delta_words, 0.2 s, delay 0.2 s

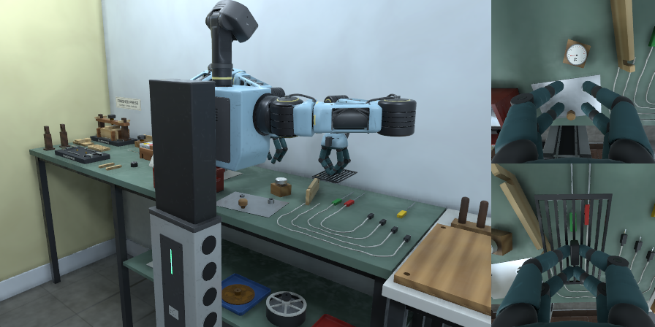R 301 368 1283, 1 100 0, 76 -1 -64, 5, tips 18 -8 130, 19 13 131, -19 5 130, -19 -4 130. L 97 351 1377, 1 100 0, 77 -1 -64, 26, tips 19 21 131, 19 -21 131, -19 -21 131, -19 21 131. Base. Camera 502, 0 26 97, 100 -1 0

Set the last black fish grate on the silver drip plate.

R left 34 up 5 near 7 ccw 1 tipleft 1 close 5t500523486i500464476m500467475r500532474 L right 0 open 1t500501501i500500500m500500500r500500500 B500500500
